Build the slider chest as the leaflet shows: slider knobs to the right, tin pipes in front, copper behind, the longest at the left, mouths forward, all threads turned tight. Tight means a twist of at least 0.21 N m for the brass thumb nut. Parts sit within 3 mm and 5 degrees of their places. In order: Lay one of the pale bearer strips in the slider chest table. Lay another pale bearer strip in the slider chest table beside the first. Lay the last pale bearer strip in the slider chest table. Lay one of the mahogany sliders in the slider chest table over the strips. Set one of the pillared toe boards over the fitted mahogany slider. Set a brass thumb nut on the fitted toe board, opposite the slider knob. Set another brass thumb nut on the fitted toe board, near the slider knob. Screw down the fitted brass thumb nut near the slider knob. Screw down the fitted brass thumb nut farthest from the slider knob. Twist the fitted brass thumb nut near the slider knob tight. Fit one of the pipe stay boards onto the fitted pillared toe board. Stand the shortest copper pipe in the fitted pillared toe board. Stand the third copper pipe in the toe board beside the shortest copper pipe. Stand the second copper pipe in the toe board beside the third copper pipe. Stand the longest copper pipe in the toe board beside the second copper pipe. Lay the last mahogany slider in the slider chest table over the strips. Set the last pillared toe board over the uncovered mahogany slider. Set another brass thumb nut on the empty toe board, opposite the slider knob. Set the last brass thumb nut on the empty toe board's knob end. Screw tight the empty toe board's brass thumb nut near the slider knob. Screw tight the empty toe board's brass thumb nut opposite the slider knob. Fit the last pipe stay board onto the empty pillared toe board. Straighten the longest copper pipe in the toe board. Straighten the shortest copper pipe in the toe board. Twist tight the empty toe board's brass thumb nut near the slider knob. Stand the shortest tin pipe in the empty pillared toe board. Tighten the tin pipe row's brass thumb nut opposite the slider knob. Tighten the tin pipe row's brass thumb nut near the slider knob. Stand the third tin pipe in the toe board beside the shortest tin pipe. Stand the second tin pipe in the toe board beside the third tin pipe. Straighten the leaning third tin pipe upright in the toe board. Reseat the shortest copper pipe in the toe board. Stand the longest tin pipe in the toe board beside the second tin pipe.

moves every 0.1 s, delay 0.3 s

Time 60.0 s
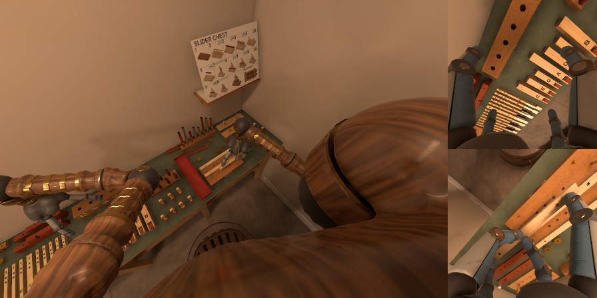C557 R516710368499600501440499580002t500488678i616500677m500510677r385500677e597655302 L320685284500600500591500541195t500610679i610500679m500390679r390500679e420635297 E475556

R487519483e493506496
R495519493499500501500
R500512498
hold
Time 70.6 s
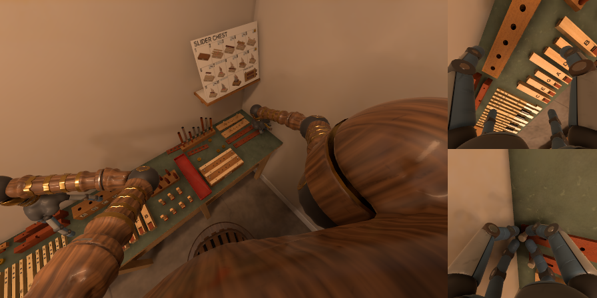C557 R576731448538589527408533522023t500479679i522500679m500522679r478500679e591619346 L319685283500600500591500541195t500610679i610500679m500390679r390500679e420635296 E475556

R494499495494500508500t500501500i501500500m500501500r500500501
R492500493492500512500t500502499i496500498m500496498r504500498
R492500493491500513500t500505498i494500497m500494497r507500496
R491500493491500513500t500502498i496500498m500496498r505500497
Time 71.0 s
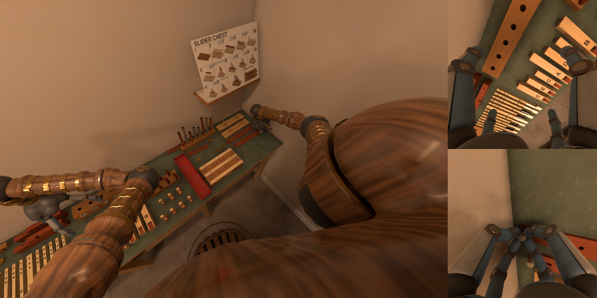C557 R576731448537589526408532521017t500482678i518500678m500519678r481500678e591619346 L319685283500600500591500541195t500610679i610500679m500390679r390500679e420635296 E475556

R491500493490500513500t500503498i496500498m500496498r505500497
R491500492490500513500t500503498i495500498m500495498r506500497
R491501492491500513500t500504498i494500497
R493501494493500510500t500505498i493500497m500494497r507500497
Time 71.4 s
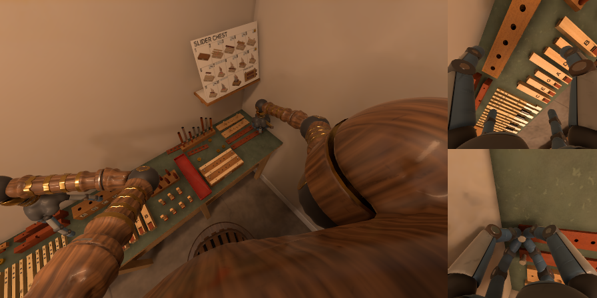C557 R571732445517598512403515518014t500483677i516500677m500516676r483500677e591619346 L319685283500600500591500541195t500610679i610500679m500390679r390500679e420635296 E475556

R496500496496500505500t500506497i492501496m500493496r509500496
Rt500507497i490501495m500491495r510500495
hold
hold
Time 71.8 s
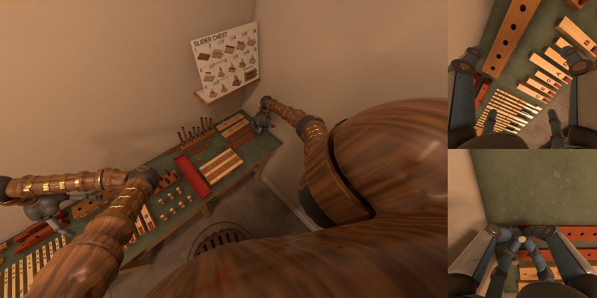C557 R568732442501600500401500517013t500483677i516500677m500516676r483500677e588620348 L319685283500600500591500541195t500610679i610500679m500390679r390500679e420635296 E475556

Rt500514492i480500487m500481488r521499487
Rt500523484i467500475m500467475r534499475
R499498498t500526481i463500470m500463471r537499471
R499493498m500464471r537499471
R500483498t500523483i466500473m500467474r534499474e507492502
R501471498t500518488i473500480m500473481r527499481e514487501
R501472498e510489501
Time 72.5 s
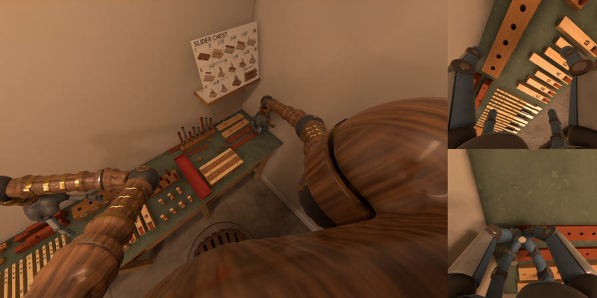C557 R567732442500600500401500517010t500485676i515500676m500515676r485500676e587620348 L319685283500600500591500541195t500610679i610500679m500390679r390500679e420635296 E475556

R500485499t500521486i469500476m500469477r531499477e500494503
Rt500524483i465500472m500465473r535499473
Rt500525482i463500470m500464471r537499471
hold
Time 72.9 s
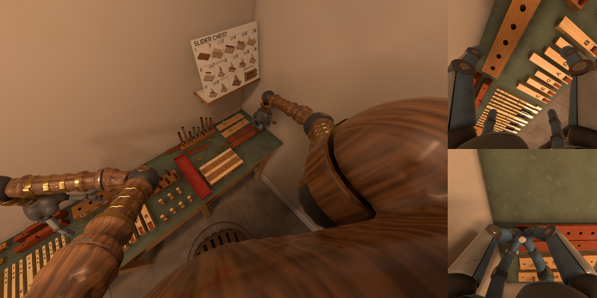C557 R568722442500600500401500517011t500485676i515500676m500515676r484500676e594616347 L319685283500600500591500541195t500610679i610500679m500390679r390500679e420635296 E475556

R500493498
R500484498
R500477498
R499476498
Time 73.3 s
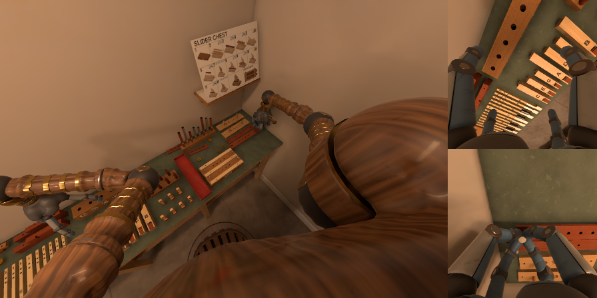C557 R568723442500600500401500517010t500485676i515500676m500515676r485500676e594615347 L319685283500600500591500541195t500610679i610500679m500390679r390500679e420635296 E475556

R491479491500500501500
R478483478e513497494
R469486468499500501500
R464488464
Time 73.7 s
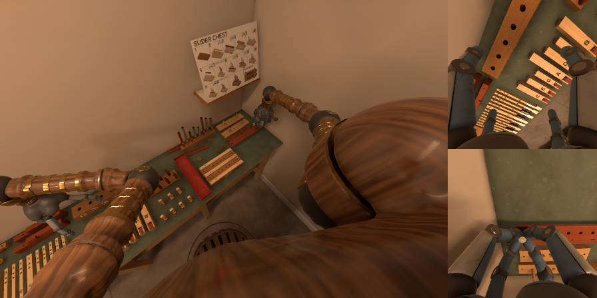C557 R567715442501600500401500517010t500485676i515500676m500515676r485500676e598613346 L319685283500600500591500541195t500610679i610500679m500390679r390500679e420635296 E475556

R463491462498500502500
R462493461e504506493
R463495460499499501500e502506495
R463497460e500508495
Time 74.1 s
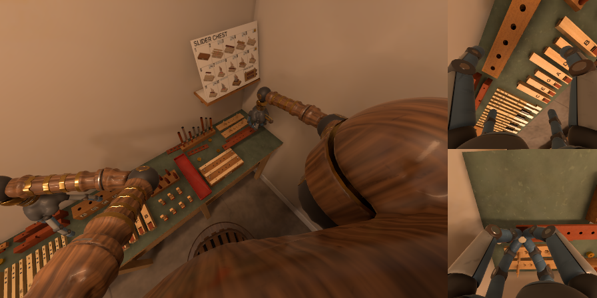C557 R553708428499600500401499517010t500485676i515500676m500515676r485500676e605613341 L319685283500600500591500541195t500610679i610500679m500390679r390500679e420635296 E475556

R464498459498499501500r536498472e497510496
R464498459e495510497
R464499459499499501500e494511497
R464500460499499501500e492512498
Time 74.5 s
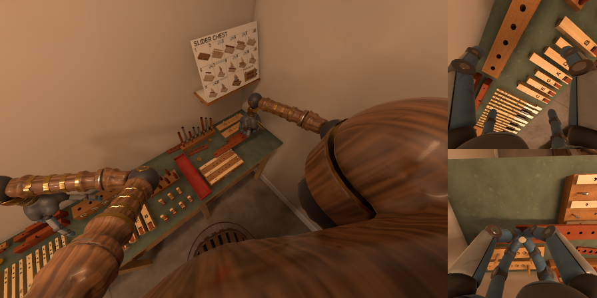C557 R537707412499600500401499516010t500485676i515500676m500515676r485500676e608616337 L319685283500600500591500541195t500610679i610500679m500390679r390500679e420635296 E475556

R471505468499499501500e490511500
R483513480499499500500
R493513491
R498506496500500500500
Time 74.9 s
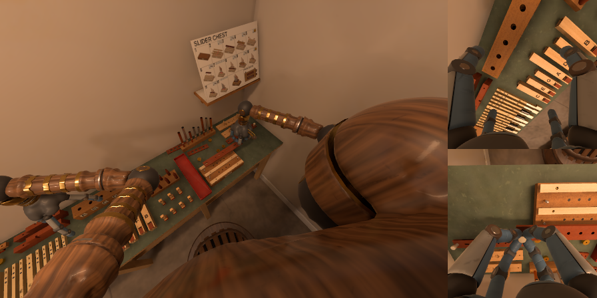C557 R522707395498600499401498515010t500485676i515500676m500515676r485500676e607621334 L319685283500600500591500541195t500610679i610500679m500390679r390500679e420635296 E475556

Rt500520487i469500476m500469477r530498479
R500499499t500516490i474499481m500474482r525498484
hold
R500500499
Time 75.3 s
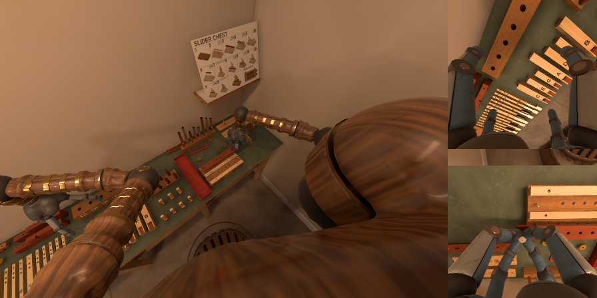C557 R519711392499600499401499515010t500485676i515500676m500515676r485500676e605624334 L320685283500600500591500541195t500610679i610500679m500390679r390500679e420635296 E475556

R500502499499499500500
R500504499
R500504499
R500505499
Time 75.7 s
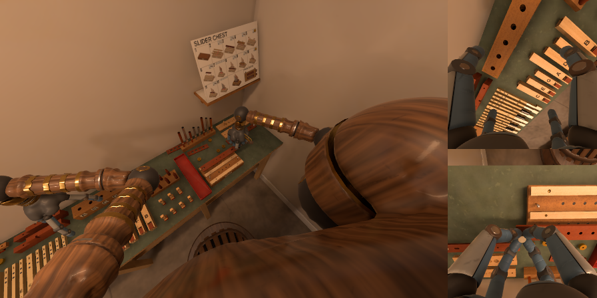C557 R519712392498600499401499514011t500484676i515500676m500515676r484500676e605624334 L320685283500600500591500541195t500610679i610500679m500390679r390500679e420635296 E475556

R500507499
R500509499
R500510499
R500508499
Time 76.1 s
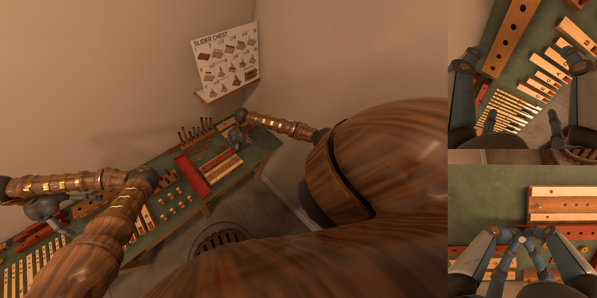C557 R519714392499600498401499514011t500484676i515500676m500515676r484500676e604625334 L320685283500600500591500541195t500610679i610500679m500390679r390500679e420635296 E475556

hold
R499500498
hold
hold
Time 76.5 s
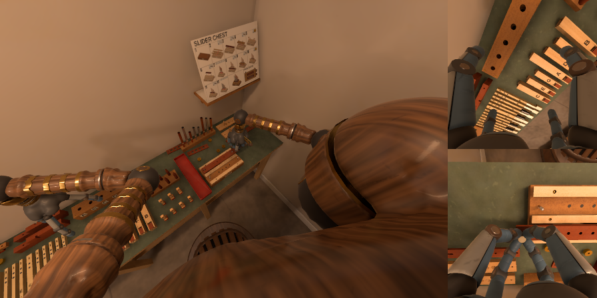C557 R519719392499600498401499514011t500484676i515500676m500515676r484500676e603627333 L320685283500600500591500541195t500610679i610500679m500390679r390500679e420635296 E475556

R501499497505500503500
R502499495510501505500
R502499495509501505500t500518489i471500479m499472480r527498482
R501500497505500504500t500517490i473500481m499474482r525497484
